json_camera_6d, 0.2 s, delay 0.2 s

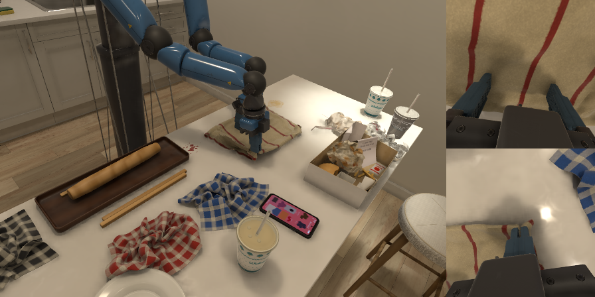R 109 -3 958, 10 82 56, -67 47 -57, 3. L 92 -107 1141, -9 78 62, -67 41 -62, 90. Base. Camera 1560, 9 -77 -63
{"right": {"position": [0.109, -0.003, 0.958], "rotation": [0.732, 0.320, -0.601, -0.674, 0.470, -0.570], "gripper": 0.003}, "left": {"position": [0.092, -0.107, 1.141], "rotation": [0.733, 0.473, -0.489, -0.674, 0.408, -0.616], "gripper": 0.090}, "base": [0.000, 0.000, 0.000]}

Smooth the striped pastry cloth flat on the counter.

{"right": {"position": [0.109, -0.002, 0.958], "rotation": [0.732, 0.321, -0.601, -0.674, 0.470, -0.570], "gripper": 0.005}, "left": {"position": [0.092, -0.105, 1.142], "rotation": [0.733, 0.472, -0.489, -0.674, 0.408, -0.616], "gripper": 0.090}, "base": [0.000, 0.000, 0.000]}
